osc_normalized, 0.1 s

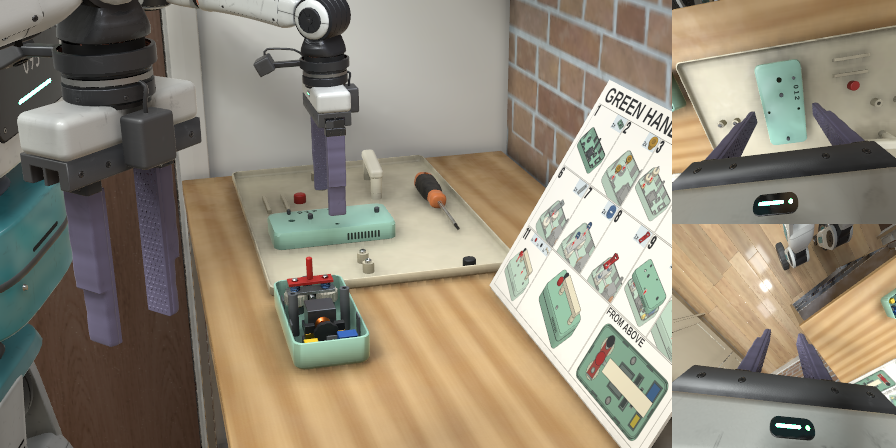R 323 -331 236, 0 0 -100, 52 85 0, 49. L 414 412 67, 0 0 -100, -25 97 0, 104. Base. Camera 529 -1031 574, -7 93 -36, 100 6 -3

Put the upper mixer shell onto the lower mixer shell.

[0.000, 0.000, 0.000, 0.000, 0.000, 0.000, 0.24, -0.002, -0.003, -0.060, 0.000, 0.000, 0.000, -0.63, 0.000, 0.000, 0.000]
